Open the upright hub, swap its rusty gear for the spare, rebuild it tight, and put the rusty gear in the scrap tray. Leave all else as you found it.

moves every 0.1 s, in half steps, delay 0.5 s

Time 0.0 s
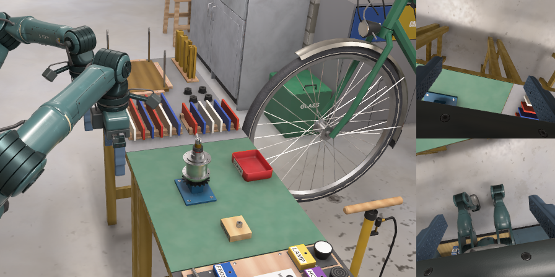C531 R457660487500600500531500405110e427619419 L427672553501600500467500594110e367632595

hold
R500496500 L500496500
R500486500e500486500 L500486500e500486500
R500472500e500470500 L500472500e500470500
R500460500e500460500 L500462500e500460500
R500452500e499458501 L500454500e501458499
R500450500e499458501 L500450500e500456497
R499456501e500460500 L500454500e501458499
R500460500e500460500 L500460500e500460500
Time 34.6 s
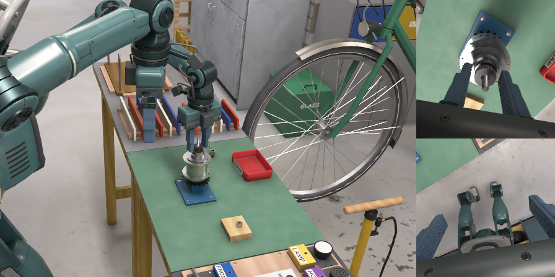C531 R477625465500600500503500400110e430584409 L503689549501600499582500557037e442616590

L500500500501606499500
L501500499500606500500
L500502500500608500500
L500500500500608500500
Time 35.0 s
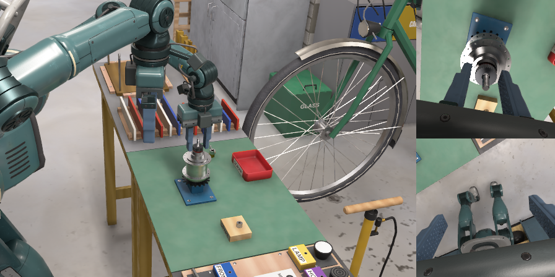C531 R477625465500600500503500400110e430584409 L503689549500600499596500527037e443618591

L500500500500606500500e501510504
L500500500500606500500
L500500500499608499500
L500500500499608499500
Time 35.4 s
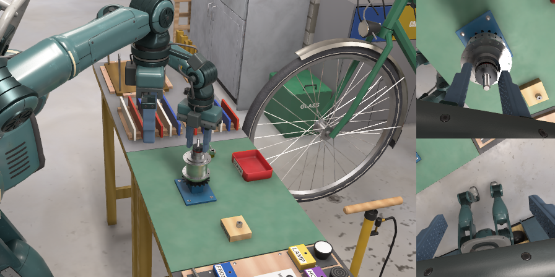C531 R477625465500600500503500400110e430584409 L503689549501600500591499459037e443621592

L500500500501606499500e501506501
L500500500501606499500
L500500497500608500500
L500500500500608500500
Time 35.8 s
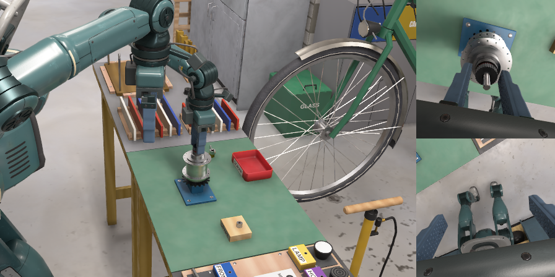C531 R477625465500600500503500400110e430583409 L503689549500600500524500403037e443624593

L500500500500606500500e500508503
L500500500500606500500
L501500499500608500500
L500500500500606497500e500506503
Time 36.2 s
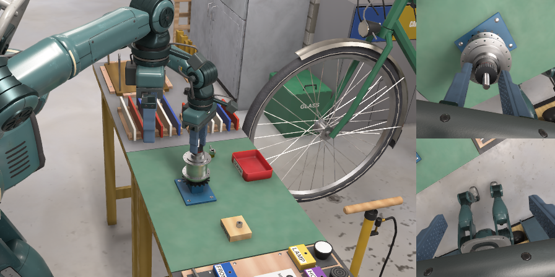C531 R478625465500600500503500400110e430583409 L503689549501600500446500416037e443626594

L500500500500606497500
L500500500500608500500
L500500500501608501500
L500500500501606499500e499502501
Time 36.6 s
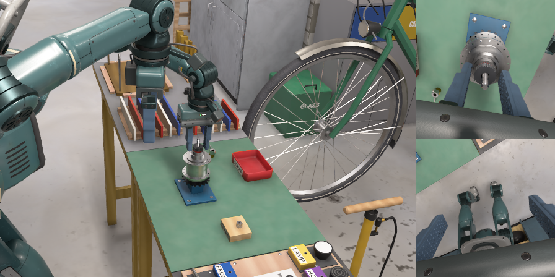C531 R477625465500600500503500400110e430583409 L503689549500600499402500480037e444629595

L500500500501606499500
L500500500500600500500
L500500500500564500500
hold
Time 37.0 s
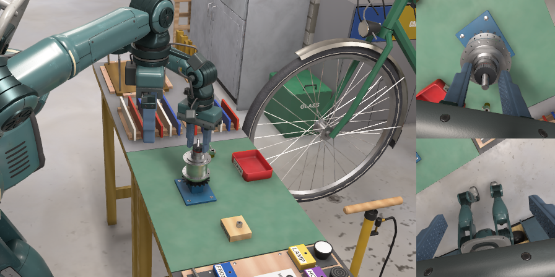C531 R477625465500600500503500400110e430583409 L504689549501600499412501548037e444631595

hold
L500500500500500500480
hold
hold
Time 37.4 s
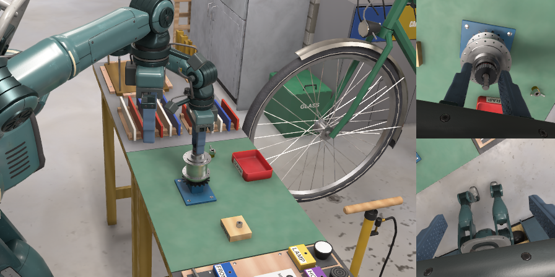C531 R477625465500600500503500400110e430584409 L504689549501600499482501598037e444632595

hold
hold
hold
L500500500500454500500
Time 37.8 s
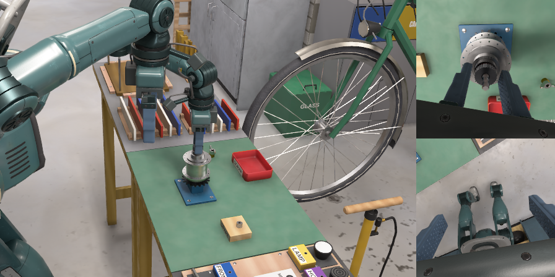C531 R477625465500600500503500400110e430584409 L503689549501600499492501600033e444632596

L500500500499410501500
L500500500499394501500e500488497
L500500500499394501500
L500500500500392500500
L500500500499394501500
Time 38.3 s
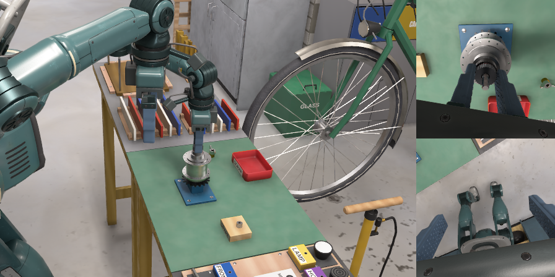C531 R477625465500600500503500400110e430584409 L504689549501600499492501600027e444632596

L500500500499394501500e499492499
L499500501500392500500
L499500501500392500500
L499500501499394501500e497486497
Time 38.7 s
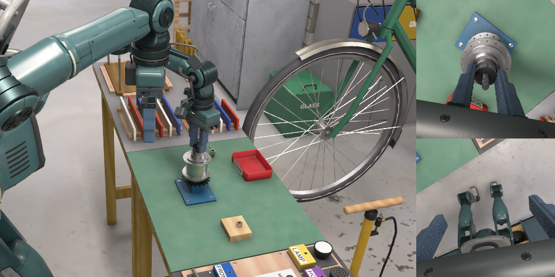C531 R477625465500600500503500400110e430583409 L504689549501600499428501569027e444630595

L499500501499392501500
L499500501500394503500
L499500501500392503500
L499500501499392501500
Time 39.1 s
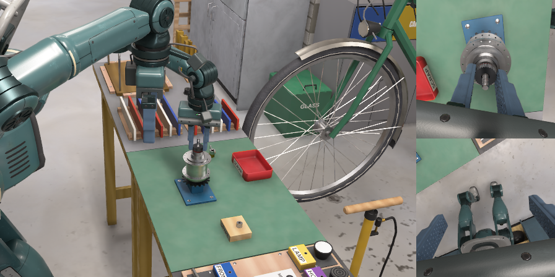C531 R478625465500600500503500400110e430583409 L504689549501600499400501495027e444629595

L499500501499392501500e499486496
L497500500499394501500
L497500500499394501500
L497500500499394501500
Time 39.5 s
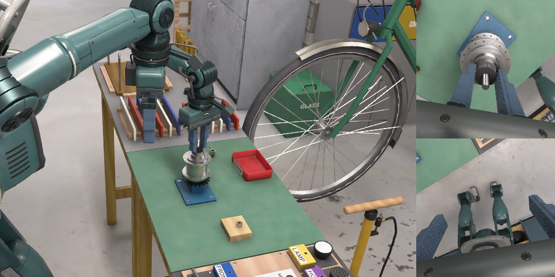C531 R478625465500600500503500400110e430584409 L504689549501600499434500425027e443626594

L497500500499392501500
L497500500499394501500e497484494
L499500501499394501500
L499500501497394500500
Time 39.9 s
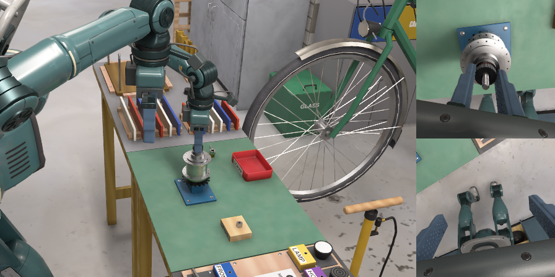C531 R478625465500600500503500400110e430584409 L504689549501600500509500400027e443624593

L499500501497392500500
L499500501499392501500
L499500501500394500500e499480490
L499500501500400500510
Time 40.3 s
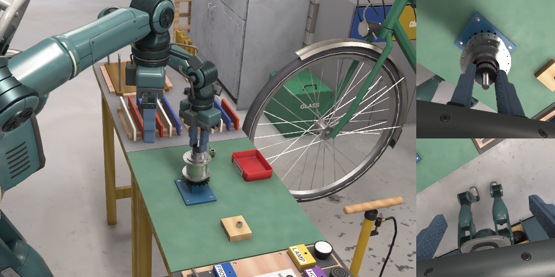C531 R478625465500600500503500400110e430584409 L504689549501600500578499437027e443621592

L499500501499438501500
L500500500499478501500
hold
L500500500501508499500
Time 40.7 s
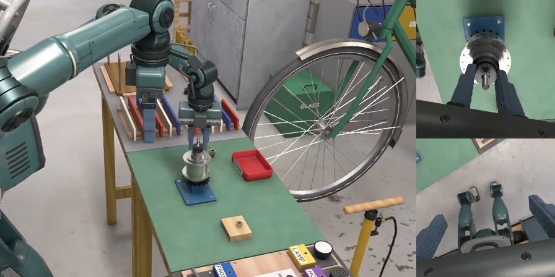C531 R478625465500600500503500400110e430584409 L504689549501600499599499512027e443619591

L500498500501546499500
L500498500500586500500
L500502500500602500500
L500502500501606499500
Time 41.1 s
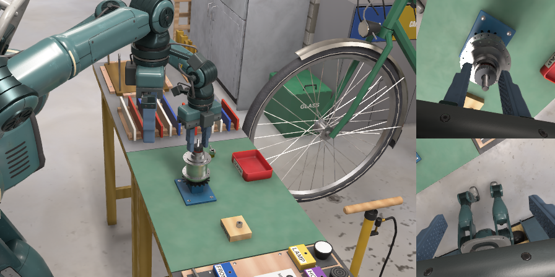C531 R477625465500600500503500400110e430584409 L503689549501600499582500557037e442616590

L499500499501606499500e501510504
L500498500500608500500
L500500500500608500500
L500502500500606500500
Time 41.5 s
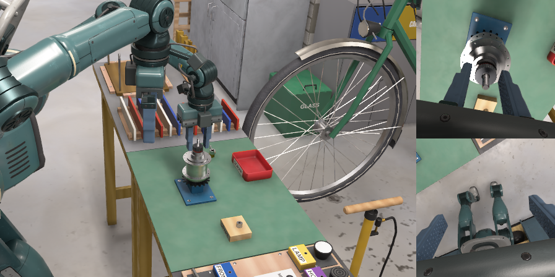C531 R477625465500600500503500400110e430584409 L503688549501600499596500527037e443618591

L501500499501606499500
L500500500501606499500e501506501
L500500500500606500500
L500500500500608500500
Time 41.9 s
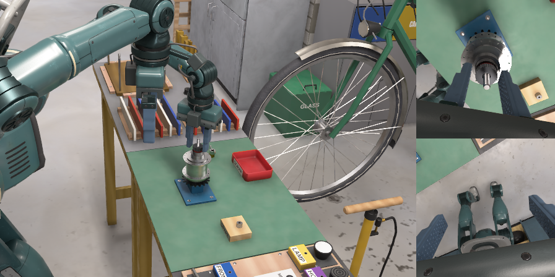C531 R477625465500600500503500400110e430584409 L503688549501600499586499449037e443621592

L500500500500606500500
L500500500500606500500
L500500500499606499500e500506503
L500500500500606500500
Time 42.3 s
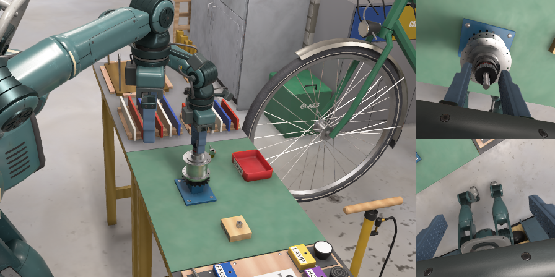C531 R478625465500600500503500400110e430584409 L503689549501600500524500403037e443624593

L500498500501608499500
L501500499501608499500
L500502500500606500500
L499502499500606500500e500506503
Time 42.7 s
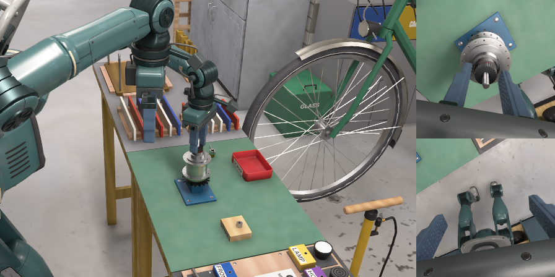C531 R478625465500600500503500400110e430584409 L503689549500600499446500416037e444627594

L500500500500608500500
L500498500500608500500
L500500500500608500500
L500500500499608499500e497502503
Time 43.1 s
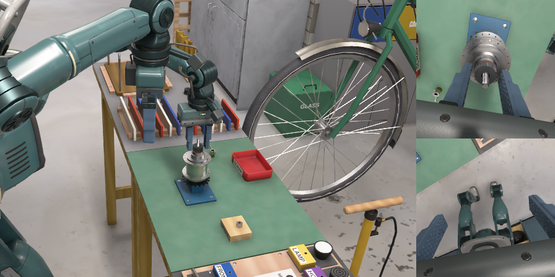C531 R478625465500600500503500400110e430584409 L504688549501600500402501480037e444629595

L500500500501606499500
L500500500501600499500
L500500500500562500500
L500500500500522500500
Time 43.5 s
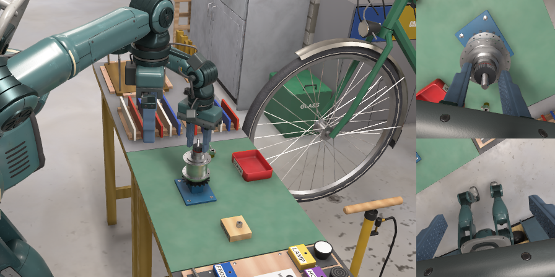C531 R477625465500600500503500400110e430583409 L503689549500600499418501557037e444630595

hold
L500500500500500500480
hold
hold
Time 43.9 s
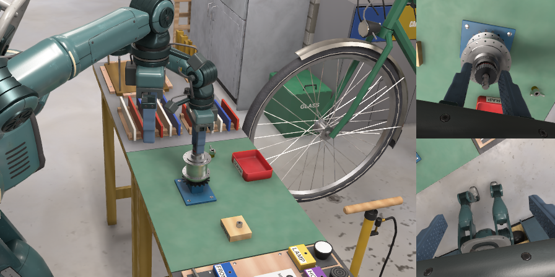C531 R477625465500600500503500400110e430584409 L503688549501600499482501598037e444632595

hold
hold
hold
L500500500500454500500
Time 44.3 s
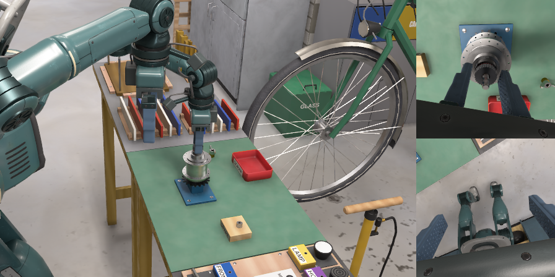C531 R477625465500600500503500400110e430584409 L503688549501600499492501600036e444632596

L500498500500410500500
L500496500499396501500
L500496500499394501500e502488496
L500496500500392500500
L500496500500392500500
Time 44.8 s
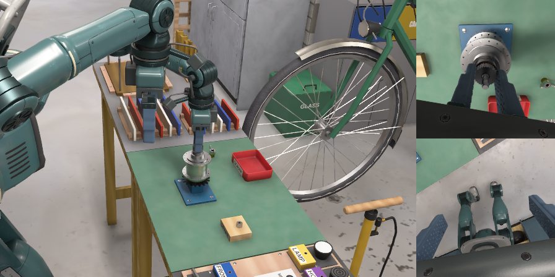C531 R477625465500600500503500400110e430584409 L503688549501600499492501600026e444632596

L500496500499394501500e500490497
L499496501500394500500
L499496501500394500500
L499496501500394500500e497486497
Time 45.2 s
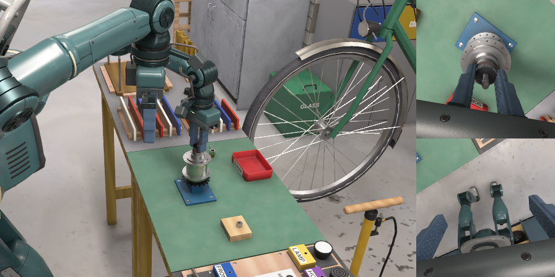C531 R478625465500600500503500400110e430584409 L504688549500600499428501569026e444631595

L499496501500392500500
L499496501499394501500
L499496501499392501500
L499496501500392503500e499486496
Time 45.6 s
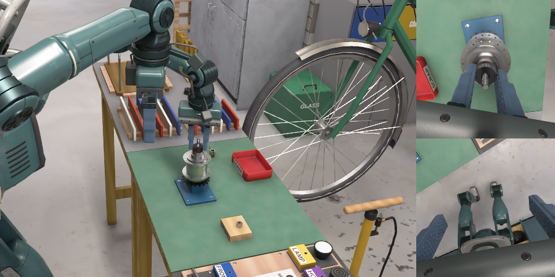C531 R478625465500600500503500400110e430583409 L504688549501600499400501495026e444629595

L499496501500394503500
L497496500499394501500
L497496500500392500500
L497496500499392501500e497482494
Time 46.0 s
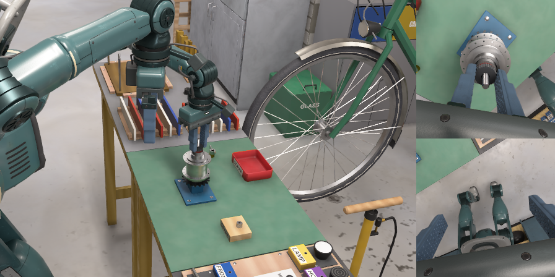C531 R478625465500600500503500400110e430584409 L504688549501600499434500425026e443627594

L497496500499394501500
L497496500499394501500
L497496500499392501500
L497496500499392501500
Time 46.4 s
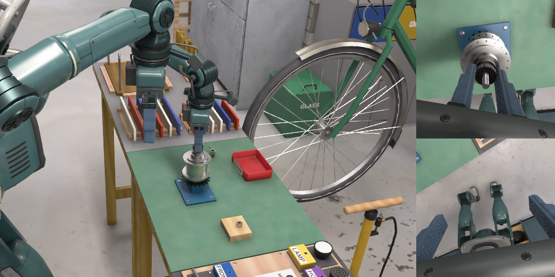C531 R478625465500600500503500400110e430583409 L504688549501600499508499400026e443624594

L499496501499392501500e497482491
L499496501499392501500
L499496501500392500500
L499496501501400501500
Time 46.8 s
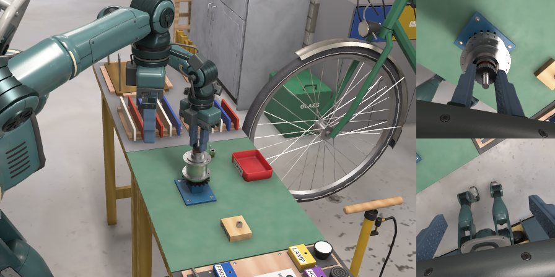C531 R478625465500600500503500400110e430584409 L504688549501600499577499437026e443621592

L499496501501438501500
L499496501500478500500
hold
hold
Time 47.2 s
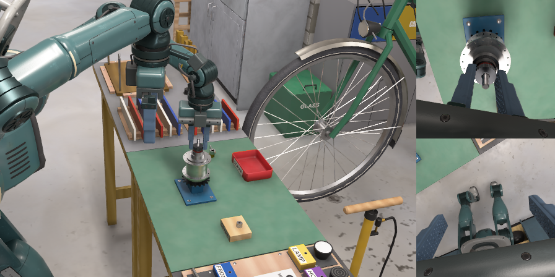C531 R478625465500600500503500400110e430584409 L504688549501600499599499512026e442618591

L500486500
L500468500
L501450501500502500500
L506444506500506500500
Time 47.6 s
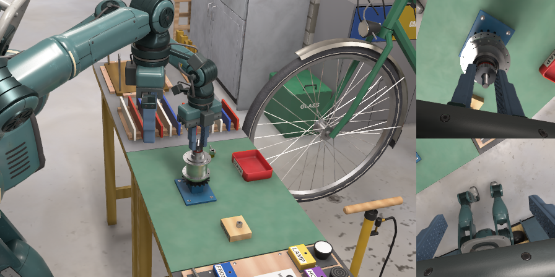C531 R477625465500600500503500400110e430584409 L503688549501600499582500557026e442616590

L522462520500518500500
L539492535501530501500
L546516542501536501500
L546524542500538500500
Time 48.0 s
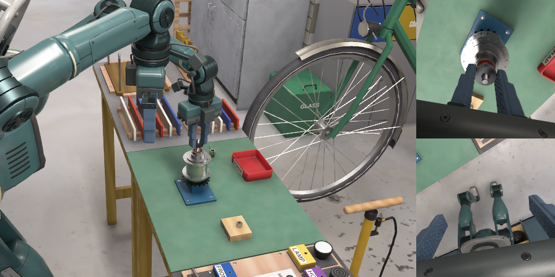C531 R478625465500600500503500400110e430584409 L504684549501600499582500557026e442615590

L543528539500538497500
L537530536501538499500
L533536532501538499500
L531540526501538499500
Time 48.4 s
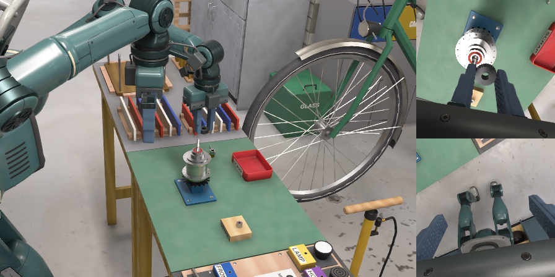C531 R477625465500600500503500400110e430584409 L508677553500600499589500546026e442615589

L525544523500540500500
L522546520500540500500
L518550516500538497500
L514556512501538499500
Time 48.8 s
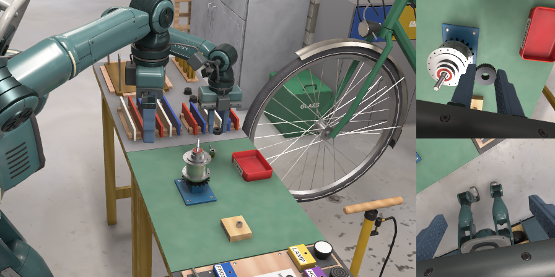C531 R477625465500600500503500400110e430584409 L517683562500600499598500519026e447621587

L508560509500538500500
L506562506500538500500
L503566503500538500500
L500568500500536500500e507530493
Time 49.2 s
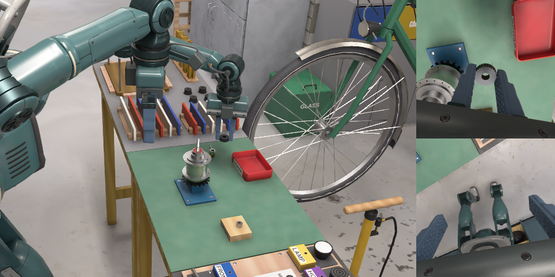C531 R478625465500600500503500400110e430584409 L523692567500600499599500489026e451629585

L500568500500528497500
L500564500500518497500
L499550499500508500500
L501532499
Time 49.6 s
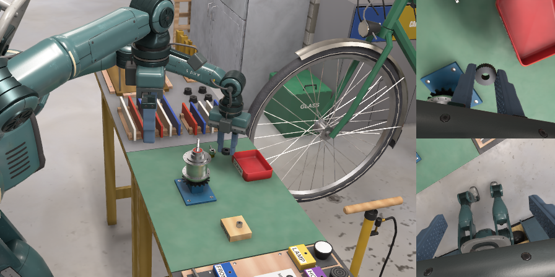C531 R478625465500600500503500400110e430584409 L525705570500600499592500461026e453637584

L500514500
hold
hold
L500504500
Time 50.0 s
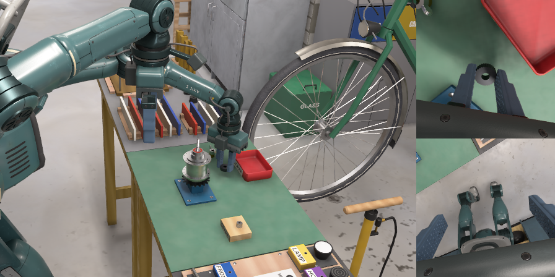C531 R478625465500600500503500400110e430583409 L525720570501600499582499443026e454644583

hold
hold
L500504500500500500516
hold
